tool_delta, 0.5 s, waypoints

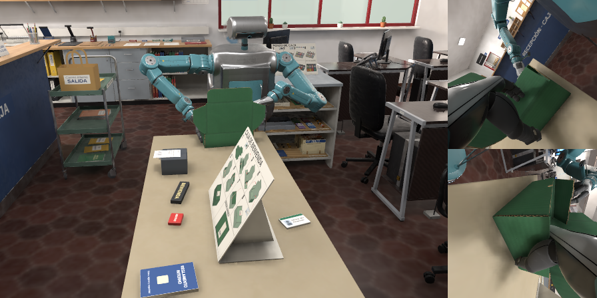R -112 696 1763, -1 76 -66, 100 3 2, 4, tips 13 43 124, 21 61 123, 4 64 124. L 159 612 1842, -23 93 -28, 95 28 12, 75, tips 15 -1 124, 22 -91 126, 4 -92 126. Base. Camera 715, 0 39 92, 100 0 0

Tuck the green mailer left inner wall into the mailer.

R504499502500498500496t505529484i500490497m500494498 L493465529494478506474t500487501i500513500m500514500 B500500500
